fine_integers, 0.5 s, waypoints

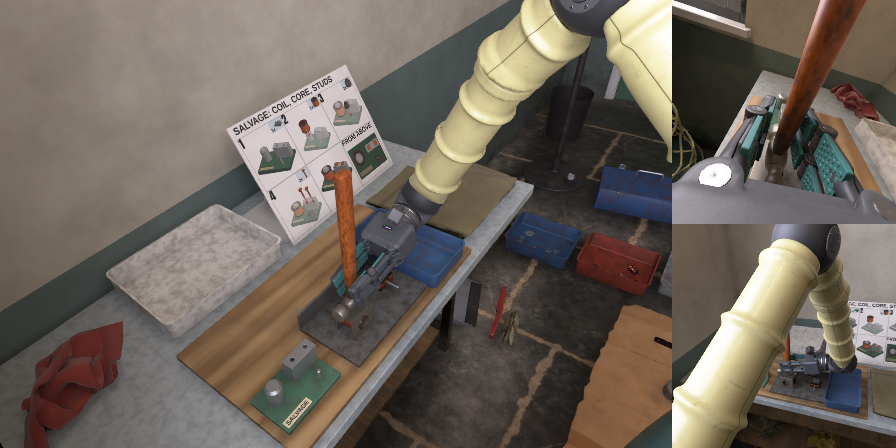R 626 94 131, -42 87 -26, 90 44 0, 29. Camera 100 297 718, 74 -26 -62, -39 -92 -8
62599,9359,13090,-10115,-16147,-7735,2900

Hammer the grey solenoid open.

62583,9379,13100,-10080,-16153,-7767,103
